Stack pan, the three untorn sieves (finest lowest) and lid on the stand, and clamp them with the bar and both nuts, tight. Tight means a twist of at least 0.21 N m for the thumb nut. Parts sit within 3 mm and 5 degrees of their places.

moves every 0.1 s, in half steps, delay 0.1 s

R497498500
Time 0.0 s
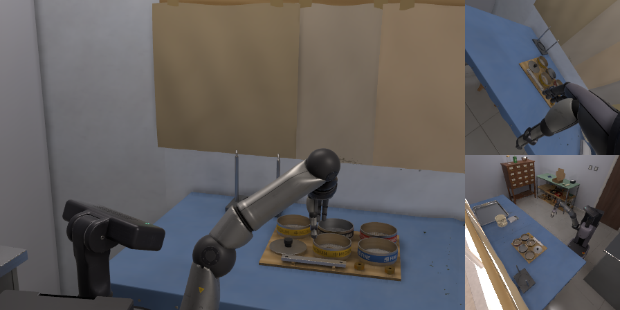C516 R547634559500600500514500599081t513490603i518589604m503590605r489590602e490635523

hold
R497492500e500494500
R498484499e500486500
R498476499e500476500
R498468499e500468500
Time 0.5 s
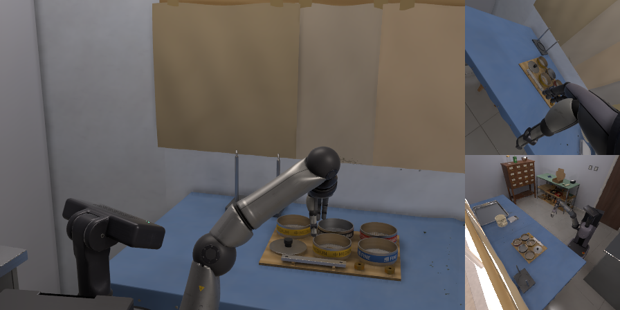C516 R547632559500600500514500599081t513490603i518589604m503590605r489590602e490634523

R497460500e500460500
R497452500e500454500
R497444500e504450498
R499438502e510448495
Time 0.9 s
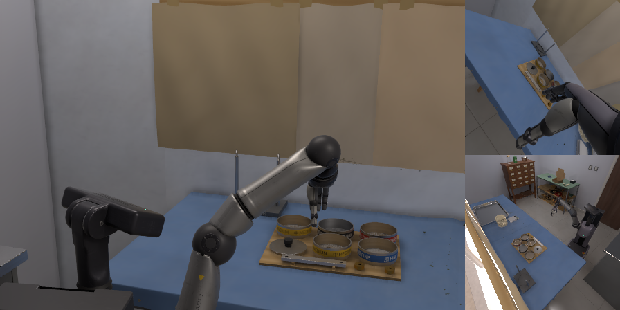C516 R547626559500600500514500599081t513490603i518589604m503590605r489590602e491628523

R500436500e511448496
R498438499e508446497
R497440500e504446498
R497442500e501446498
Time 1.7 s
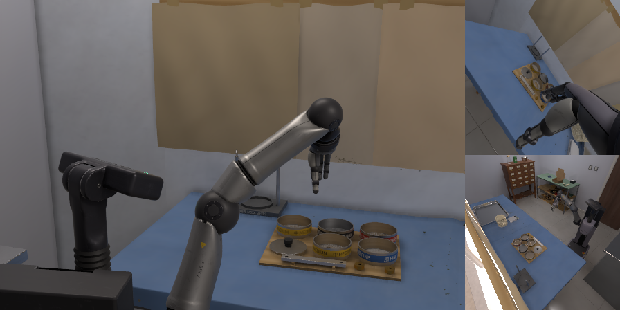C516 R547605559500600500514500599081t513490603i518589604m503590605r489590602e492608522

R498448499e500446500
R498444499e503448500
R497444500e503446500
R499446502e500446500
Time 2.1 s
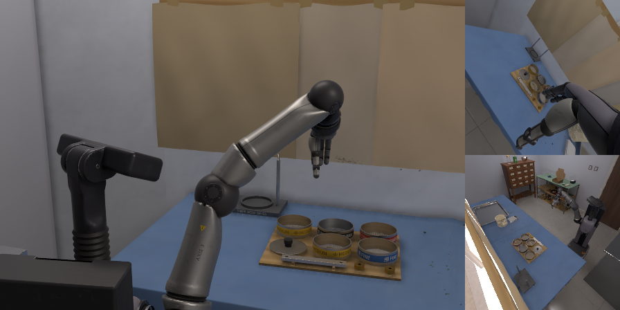C516 R547597559500600500514500599081t513490603i518589604m503590605r489590602e492602522

R499444502e501446498
R497444500e500446500
R497444500e500446500
R497446500e499446502
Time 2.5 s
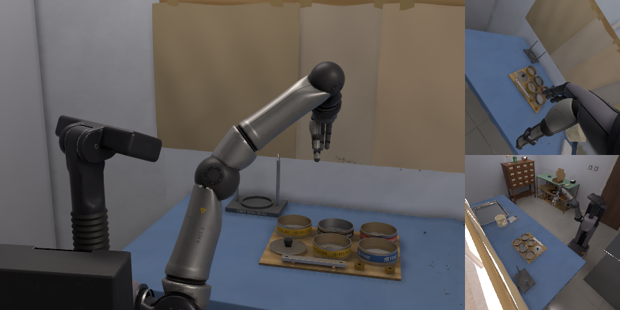C516 R548588559500600500514500599081t513490603i518589604m503590605r489590602e492592522

R497444500e501446498
R497444500e501446498
R498444499e500446500
R498444499e502446501
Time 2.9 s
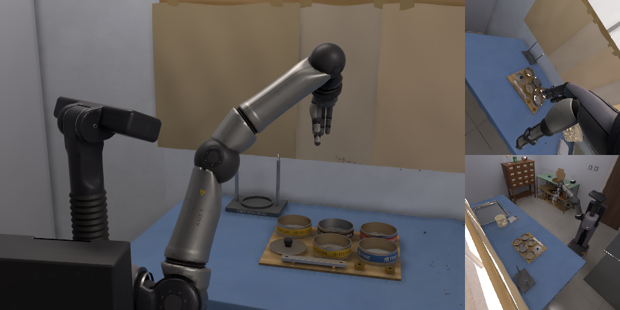C516 R548578559500600500514500599081t513490603i518589604m503590605r489590602e492581522

R497444500e500446500
R497446500e499446502
R497444500e500446500
R497442500e501446498
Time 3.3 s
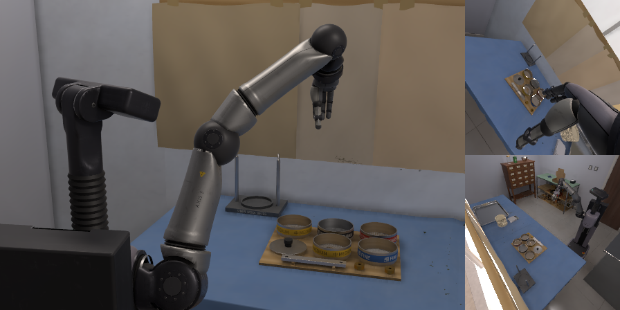C516 R548570559500600500514500599081t513490603i518589604m503590605r489590602e492574522

R497444500e500446500
R497446500e500446500
R497446500e500446500
R497446500e500446500
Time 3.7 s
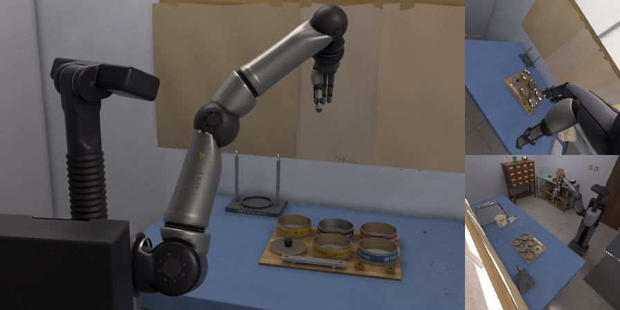C516 R548561559500600500514500599081t513490603i518589604m503590605r489590602e492565522

R497444500e501446498
R498446499e500446500
R497446500e499446502
R497444500e500446500
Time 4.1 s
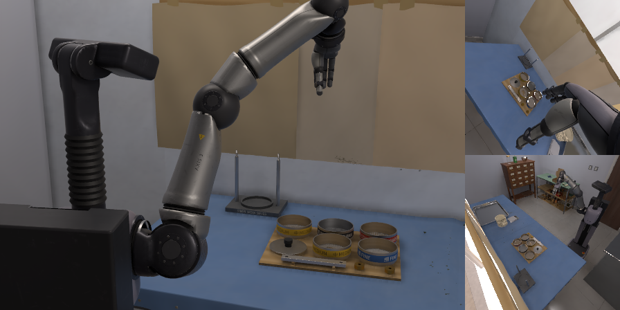C516 R548552559500600500514500599081t513490603i518589604m503590605r489590602e492556522

R497444500e500446500
R497444500e500446500
R498446499e499446502
R497448500e495444503
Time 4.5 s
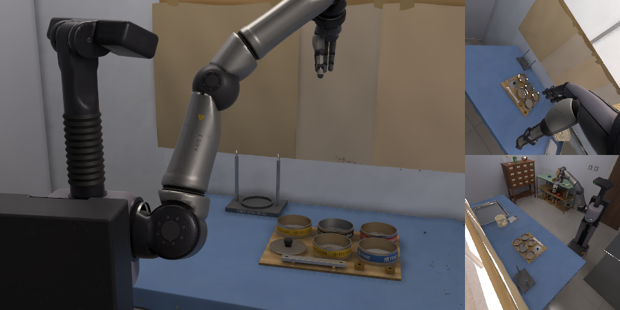C516 R548542559500600500514500599081t513490603i518589604m503590605r489590602e492545522

R497454500e489444506
R496460499e490452505
R496470499e495464503
R497478500e499478502
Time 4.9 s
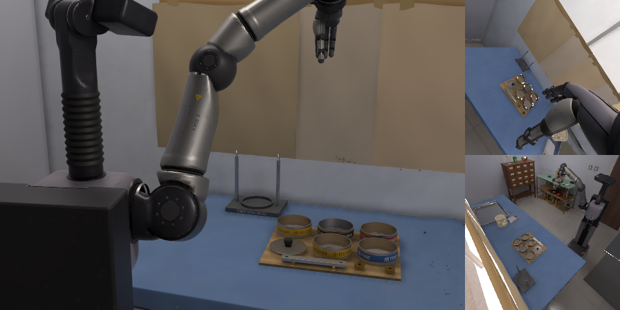C516 R548535559500600500514500599081t513490603i518589604m503590605r489590602e490537523

hold
hold
hold
hold
B501499502
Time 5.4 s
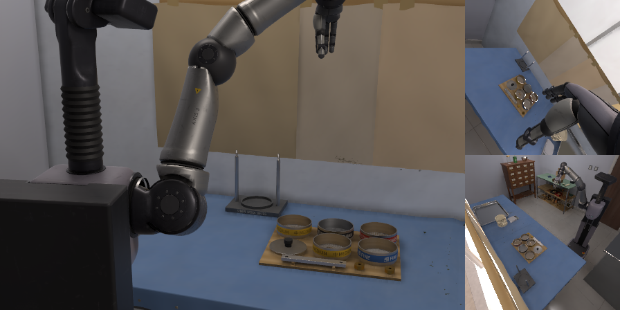C516 R548534559500600500514500599081t513490603i518589604m503590605r489590602e490535523

B506497508
B515494517
B525490528
B533486538
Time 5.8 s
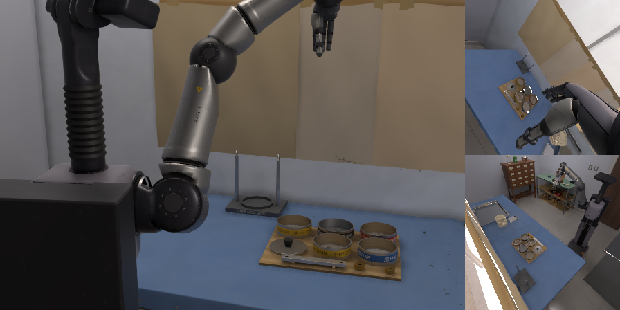C516 R547533565500600501510499599081t513490603i518589604m503590605r489590602e491535527

B541483547
B547482554
B553480561
B558478567
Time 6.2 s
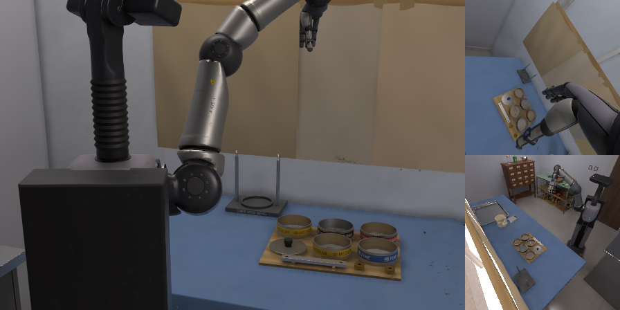C516 R544534601500600500496500600081t513490603i518589604m503590605r489590602e494535551

B561477571
B563477573
B564476574
B564476573
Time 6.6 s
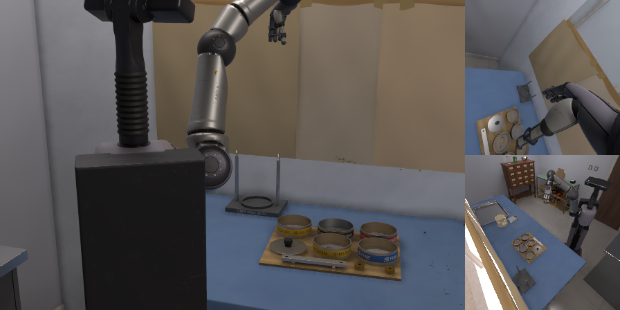C516 R526534654500600500471500596081t513490603i518589604m503590605r489590602e488535597

B562477571
B558478567
B553480562
B548482555
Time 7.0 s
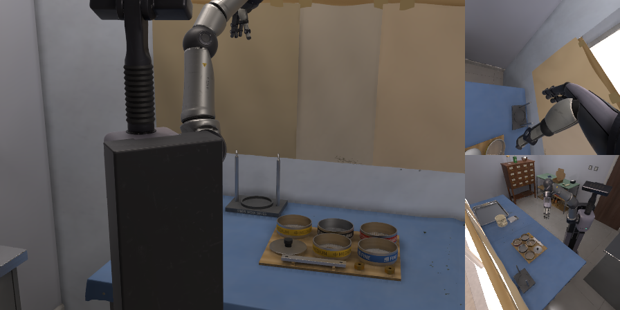C516 R501534694500600500452500588081t513490603i518589604m503590605r489590602e476535631

B541484548
B533486539
B525489529
B517493519
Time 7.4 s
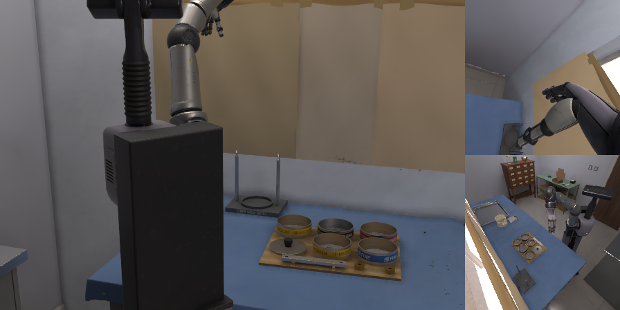C516 R483534714500600500443500582081t513490603i518589604m503590605r489590602e467535646

B508497509
hold
hold
hold
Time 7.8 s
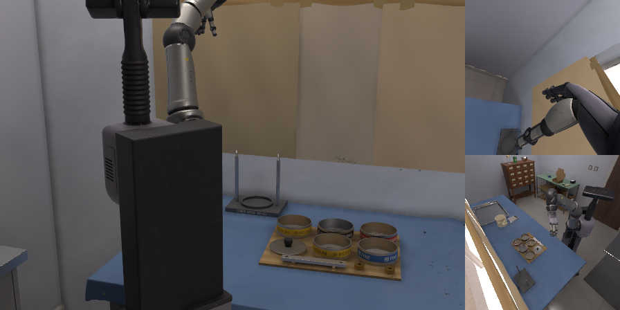C516 R479534717500600500441500580081t513490603i518589604m503590605r489590602e464535651

hold
hold
hold
hold
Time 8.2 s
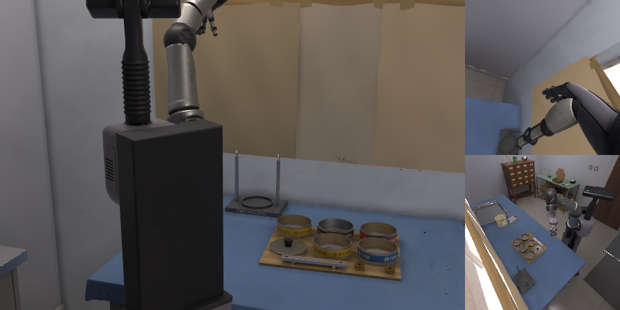C516 R480534718500600500441500581081t513490603i518589604m503590605r489590602e464535652

hold
R500502500
R504516511497496503500
R510540528495492509500
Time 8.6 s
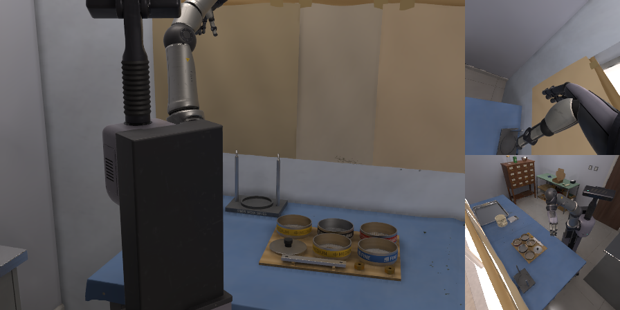C516 R480534718500600500441500580081t513490603i518589604m503590605r489590602e464535652

R520570547493488515500
R530602560490486521500
R539636571489486525500
R546670575488486532500
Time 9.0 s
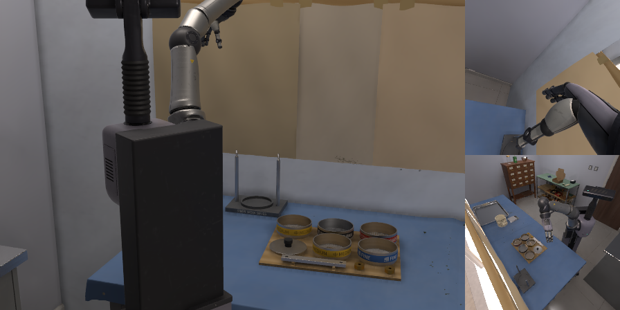C516 R484547725491599495435498576081t513490603i518589604m503590605r489590602e467538657

R555702571490488539500
R564732561490492545500
R571756543493500547500e572592581
R578774520499510550500e580606575
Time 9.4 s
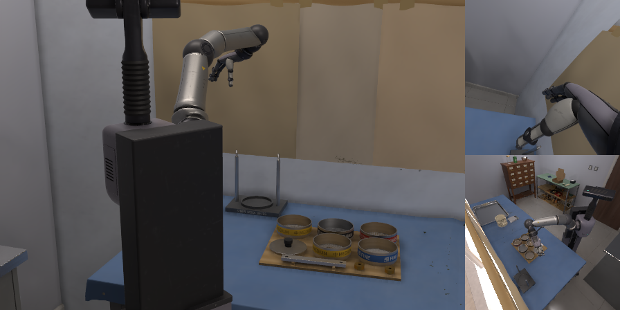C516 R492581737469594487432488572081t513490603i518589604m503590605r489590602e476547669

R583782496508526549500e589614562
R599778477522550545500e598616543
R617744472536576531500e598604521
R633690478546596511500e587580504
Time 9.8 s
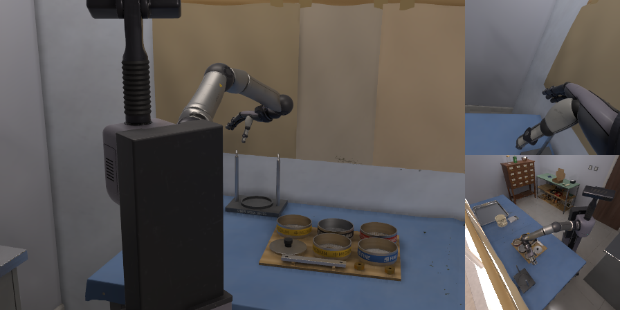C516 R506627738443582500452466580081t513490603i518589604m503590605r489590602e490565680

R646634481545606491500e568552492
R653592479535610478500
R658568465524608473500
R656556445511606469500
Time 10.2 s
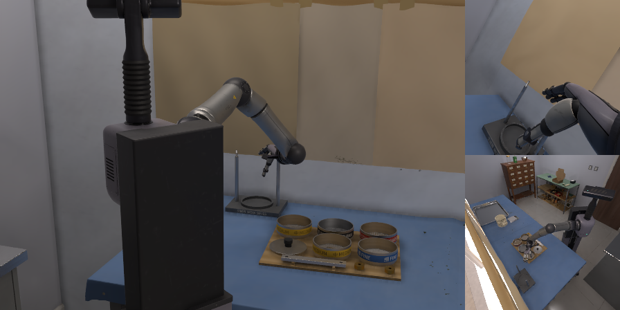C516 R534652736466577554506444583081t513490603i518589604m503590605r489590602e504576679

R649554423499602470500e526504485
R634554404488596474500e523502486
R614554390483588480500e523504486
R592552381478580486500e520506489
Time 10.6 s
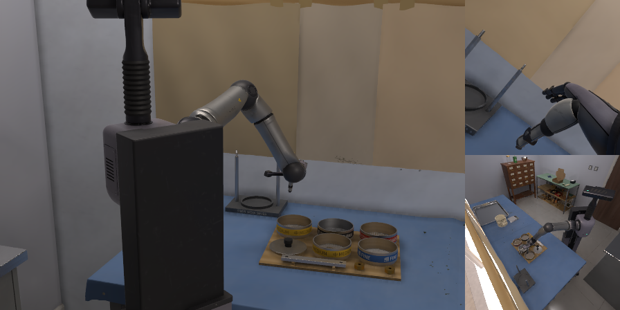C516 R557660724506580560538443573081t513490603i518589604m503590605r489590602e508577677

R571550382475570489500e516504490
R552544389474558493500e512500492
R536536404477548496500e511502494
R523526422481536497500e507500495
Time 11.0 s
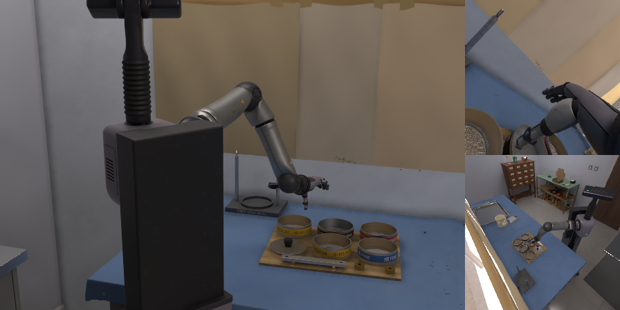C516 R570670704531586540561450561081t513490603i518589604m503590605r489590602e511578676

R513518445487526499500e507502495
R505510467493516499500
hold
hold
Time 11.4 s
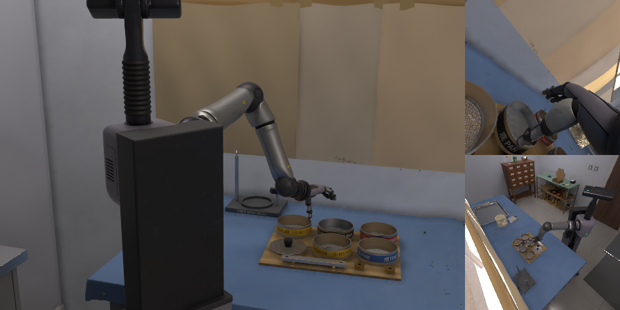C516 R572673694536588529570453555081t513490603i518589604m503590605r489590602e512578675

R498498499
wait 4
R497496500
hold
hold
hold
R498504499t500503501i500497501m500497500r500497500
R498512499t500511501i500489501m500488500r500488500
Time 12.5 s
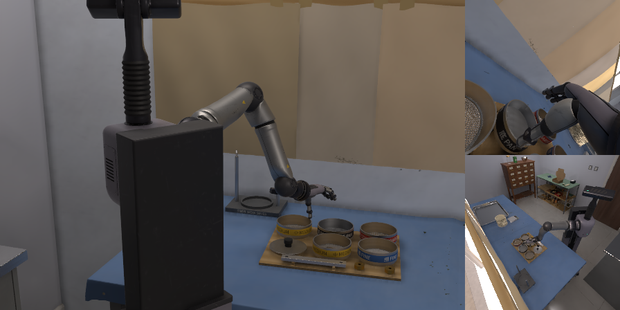C516 R572673694537588529570453554081t513490603i518589604m503590605r489590602e512578675

R498518499t500512501i500488501m500488500r500488500
R498520499t500512500i500489500m500488500r500489500
R498520499t500511500i500490500m500488500r500488500
R498518499t500512500i500489500m500488500r500488500
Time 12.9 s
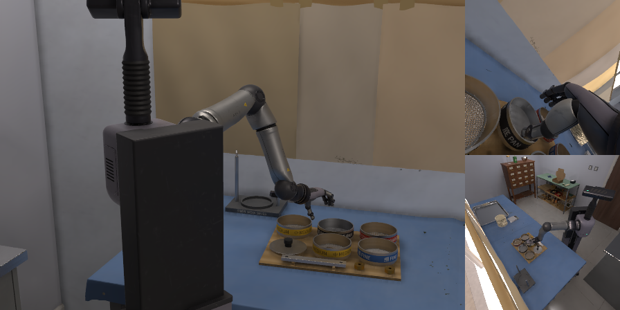C516 R572676694537588529570453554059t513504605i518575606m503575605r490576602e513580674

R498520499t500512500i500489500m500488500r500488500
R497520500t500511500i500489500m500490500r500490500
R498520499t500504500i500494500m500495500r500495500
R498520499t500503500i500496500m500496500r500497500
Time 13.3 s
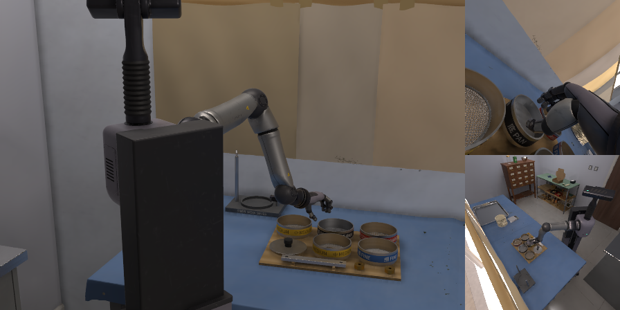C516 R572680694537588529570453554031t513517605i518561606m503561605r490561602e515583674

R498520499i500497500m500499500
R498520499t500508498i500494498m500497499
R498520499t500502500i500500499m500499500r500499500
R498520499i500502500
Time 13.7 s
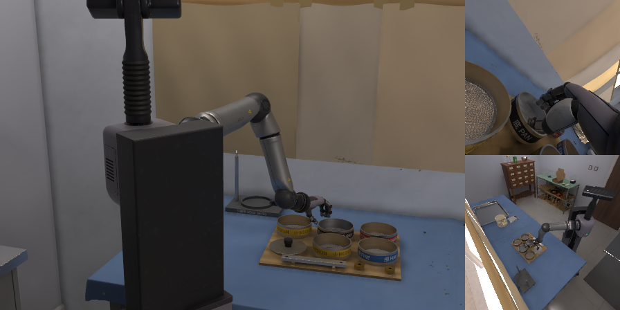C516 R572683694537588529570453554023t513522604i518556605m503558605r490560602e517586673

R498522499
R497526500t500501500
R498534499t500501500
R498540499t500505500i500496500m500496500r500495500
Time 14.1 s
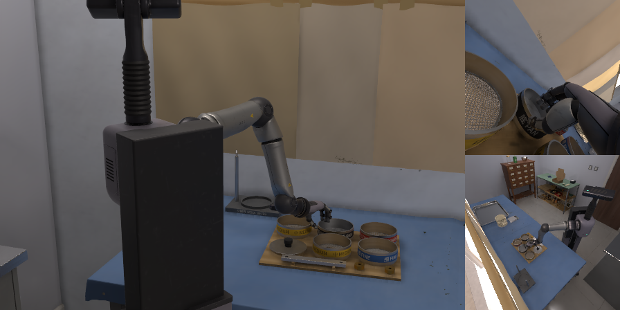C516 R572688694537588529570453554025t513521605i518559605m503558605r490559602e519589671

R498540499m500495500
R498534499i500495500
R497522500t500505499r500498500
Rt500501500
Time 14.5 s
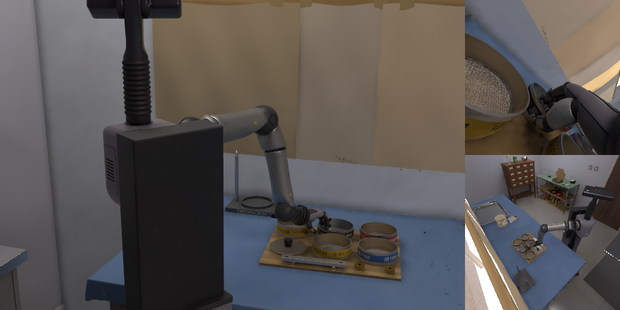C516 R573695694537588529570453554015t513526604i518554605m503553605r490554602e523596668

hold
Rt500502500i500496500m500496500r500495500
Rt500504500i500495500m500495500
Rt500505500i500495500m500495500r500494500
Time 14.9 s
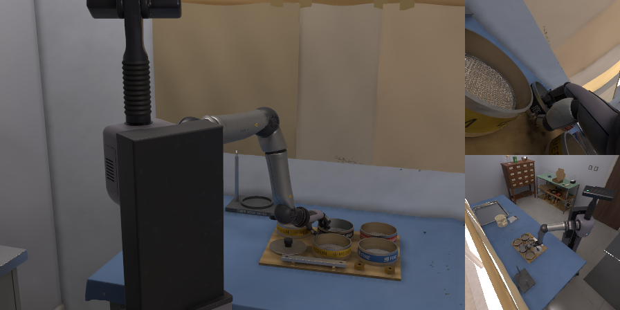C516 R572695694537588529570453554012t513527604i518552605m503551605r490551602e524596668

Rt500504500i500501500m500495500r500494500
Rt500505500m500495500r500494500
Rt500499500m500494500
Rt500504498i500496499m500499499
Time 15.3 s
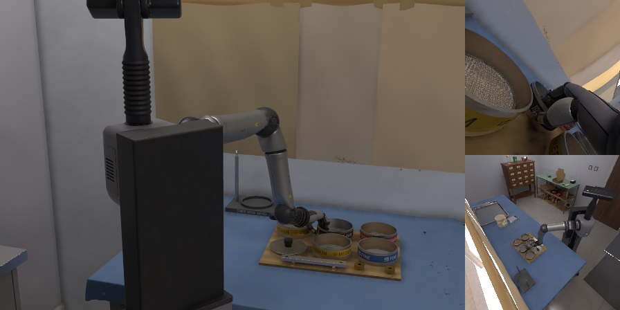C516 R572695694537588529570453554004t513532605i518552606m503545606r490544603e524596668

Rt501511496i500491498m500499498
Rt502518492i499488496m500498497
R498498499t502518493i499489496m500497498r500498499
R498496499m500496498r501495498
R498480499t501516493
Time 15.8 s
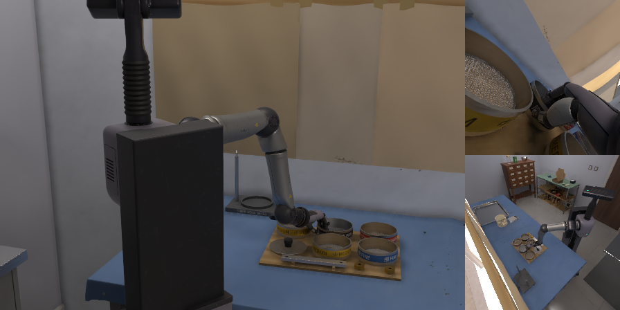C516 R572695694537589529570454554000t513534603i517548605m503544604r489544603e524596668

R498462499
R499438502i500490496
R497422500
R497426500
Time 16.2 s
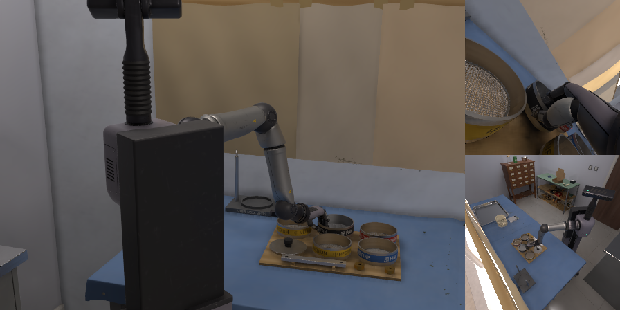C516 R573691694536589529570454554000t514534604i517548605m503543604r490542602e521592670

R498440499498500499500
R498462499
hold
hold
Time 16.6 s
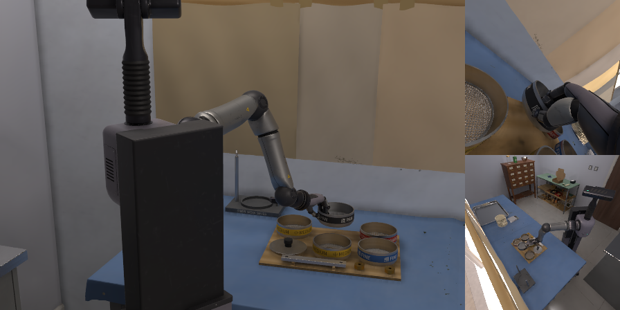C516 R572680694536589528570454555000t514534604i517548605m503543604r490542602e515584674

hold
hold
R485496508501498498500t499516493e504496495
R469494521501496498500
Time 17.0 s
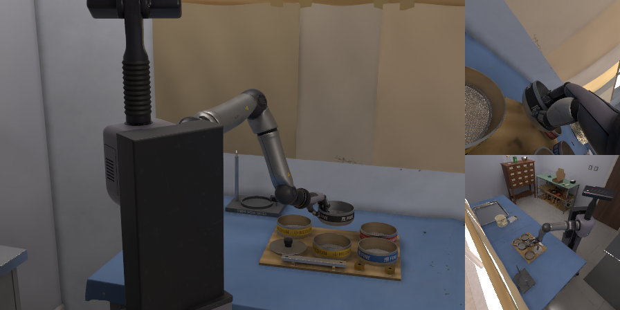C516 R572680694536589528570454555000t514534604i517548605m503543604r490542602e515583674

R445492539500492500500
R425492556500490500500
R406492572500488500500
R395494578500488500500
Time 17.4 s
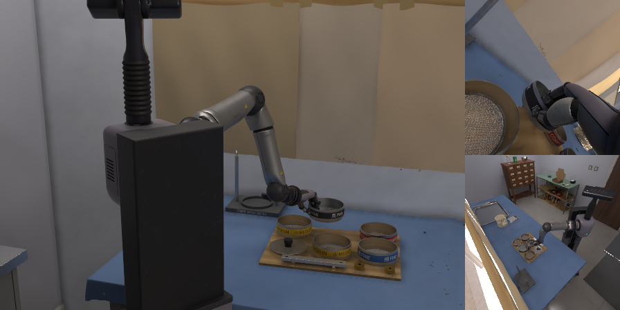C516 R563679701535589530568454558000t514534604i517548605m503543604r490542602e513581675

R390496582500486500500
R388496583500486500500e481490510
R388498583500486500500e484494510
R388498583499486502500e486502509
